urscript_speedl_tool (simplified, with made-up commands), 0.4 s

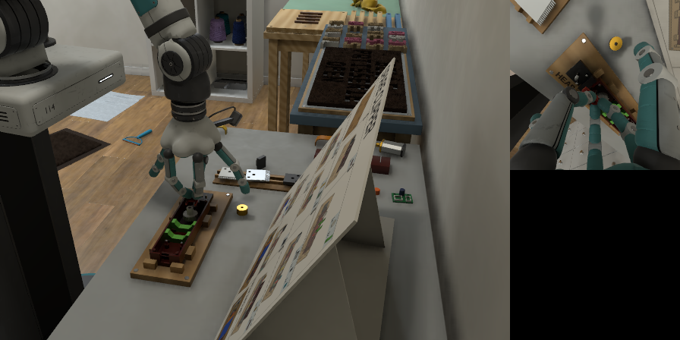R -114 494 793, 0 100 0, -28 0 -96, 7, tips 0 -11 145, 89 -29 145, 7 9 146, -7 10 146, -99 -32 141. Base. Camera 1364, 0 50 87, 100 0 0

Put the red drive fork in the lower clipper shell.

speedl(in_tool([-0.001, 0.004, 0.008, 0.02, -0.01, 0.09]), a=5)
rq_move(255)
set_thumb([0.000, 0.000, 0.000])
set_index([0.000, 0.000, 0.000])
set_middle([0.000, 0.000, 0.000])
set_ring([0.000, 0.000, 0.000])
set_little([0.000, 0.000, 0.000])
set_base([0.000, 0.000, 0.000])
